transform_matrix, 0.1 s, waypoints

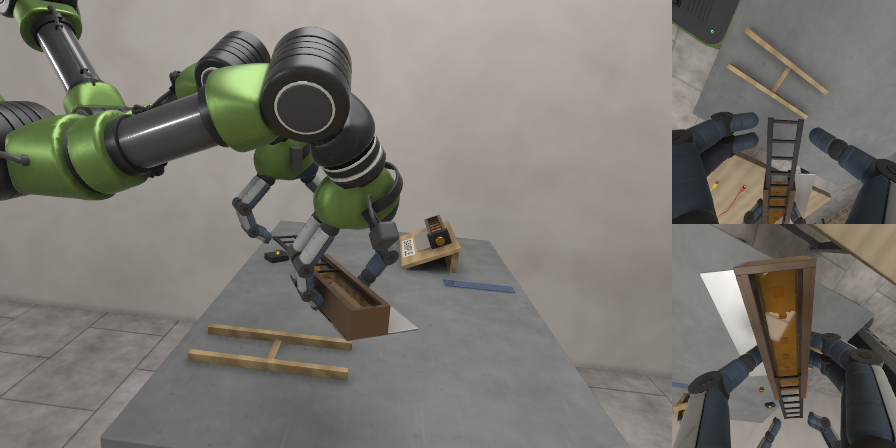R 744 -230 192, -13 21 -97, -87 -50 0, 38, tips 0 -26 145, 12 29 146, -12 29 146. L 655 -84 199, 3 1 -100, 87 50 3, 50, tips 0 34 131, 12 -33 132, -12 -33 132. Base. Camera 779 -742 408, -8 96 -27, 99 10 7
right matrix: 0.485 -0.865 -0.127 0.744 -0.838 -0.501 0.213 -0.230 -0.248 0.003 -0.969 0.192; gripper: 0.038; thumb: 0.000 -0.026 0.145; index: 0.012 0.029 0.146; middle: -0.012 0.029 0.146
left matrix: -0.498 0.867 0.031 0.655 0.867 0.498 0.014 -0.084 -0.004 0.033 -0.999 0.199; gripper: 0.050; thumb: 0.000 0.034 0.131; index: 0.012 -0.033 0.132; middle: -0.012 -0.033 0.132
base: 0.000 0.000 0.000

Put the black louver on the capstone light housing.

right matrix: 0.485 -0.865 -0.125 0.745 -0.839 -0.501 0.213 -0.231 -0.247 0.002 -0.969 0.194; gripper: 0.023; thumb: 0.000 0.002 0.134; index: 0.012 0.004 0.138; middle: -0.012 0.005 0.139
left matrix: -0.498 0.867 0.020 0.650 0.867 0.498 0.013 -0.039 0.002 0.024 -1.000 0.194
base: 0.001 0.001 0.000
